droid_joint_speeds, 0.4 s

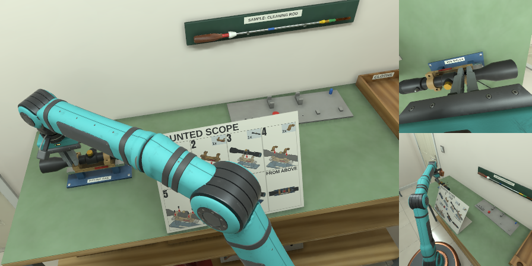R joints -51 22 70 -2 90 51, 574 628 975, 0 -4 -100, 0 100 -4, 8. Base. Camera -147 281 1757, 70 -6 -72, -15 -99 -7

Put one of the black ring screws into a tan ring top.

[0.00, 0.01, 0.01, 0.00, 0.01, 0.02, 0.93, 0.000, 0.000, 0.000]
